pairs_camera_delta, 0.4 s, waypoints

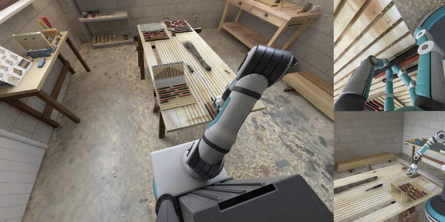R 418 -26 925, 0 46 89, -97 21 -11, 11, tips 0 -14 146, 89 -29 145, 8 11 146, -8 11 145, -90 -29 145. Base. Head -15 56. Camera 1538, 0 -56 -83

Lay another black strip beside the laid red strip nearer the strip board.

position x=+1 y=+3 z=+3 rotation rx=+0.3 ry=+0.0 rz=-0.6 grip=-11 thumb thumb_x=+0 thumb_y=+8 thumb_z=-5 index index_x=+0 index_y=+0 index_z=+0 middle middle_x=+1 middle_y=-7 middle_z=-3 ring ring_x=+0 ring_y=-7 ring_z=-3 little little_x=+0 little_y=+0 little_z=+0 | base forward=+0 left=+0 turn_left=+0.0 | head pan=+0.2 tilt=+0.0
